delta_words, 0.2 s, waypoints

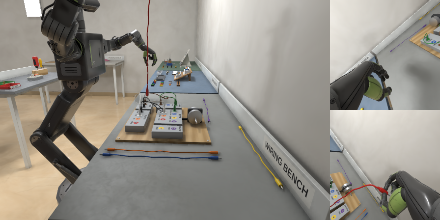R -27 -121 737, 27 95 12, 89 -30 35, 1, tips 18 35 106, 20 56 108, 7 45 63, -10 43 56, -22 42 51. L -108 170 1487, 1 100 0, -100 1 7, 22, tips 15 -28 125, 24 -66 125, 7 -65 125, -10 -40 66, -21 -39 60. Base. Camera 407, 0 33 94, 100 0 0

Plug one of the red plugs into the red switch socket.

R right 1 away 1 tipaway 0 close 1t501508496i501491495m500500500r500500500l501499501 L right 1 down 1 away 1 tipaway 0 close 1t500500500i500500500m500500500r500500500l501500499 B475448500
